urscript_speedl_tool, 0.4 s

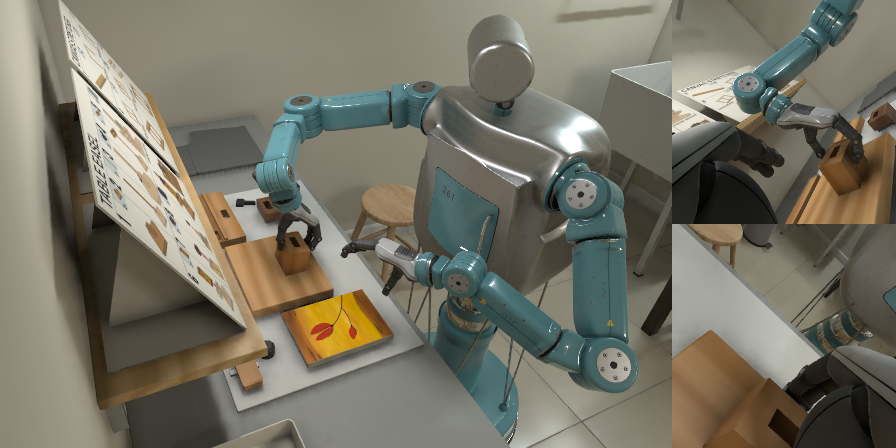R -64 805 983, -26 96 -11, 87 28 40, 46, tips 15 16 124, 21 77 125, 4 78 126. L 103 736 825, -50 82 28, 71 57 -40, 96, tips 15 12 123, 21 -106 124, 4 -106 125. Camera 895, 3 60 80, 100 -5 0

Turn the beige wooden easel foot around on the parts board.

speedl(in_tool([0.006, 0.084, -0.070, -0.01, 0.07, 0.29]), a=5) # right
rq_move(173) # right
set_thumb([0.000, 0.000, 0.000]) # right
set_index([0.000, 0.000, 0.000]) # right
set_middle([0.000, 0.000, 0.000]) # right
speedl(in_tool([0.000, 0.000, 0.000, 0.00, 0.00, 0.00]), a=5) # left
rq_move(0) # left
set_thumb([0.000, 0.000, 0.000]) # left
set_index([0.000, 0.000, 0.000]) # left
set_middle([0.000, 0.000, 0.000]) # left
